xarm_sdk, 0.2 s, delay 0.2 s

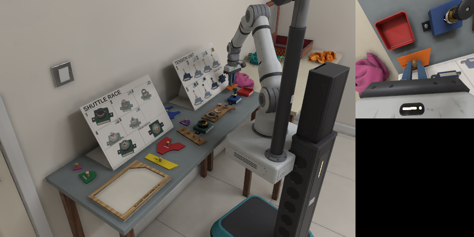R 538 -272 60, 1 0 -100, 0 100 0, 13. Base. Camera -589 1071 844, 67 -54 -51, -64 -77 -3
arm.set_servo_cartesian([537.7, -271.9, 59.6, 179.9, 0.3, -180.0])
arm.set_gripper_position(98)
base.move(0.0, 0.0, 0.0)

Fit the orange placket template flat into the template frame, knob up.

arm.set_servo_cartesian([494.0, -214.0, 135.7, 180.1, 0.5, -173.2])
arm.set_gripper_position(58)
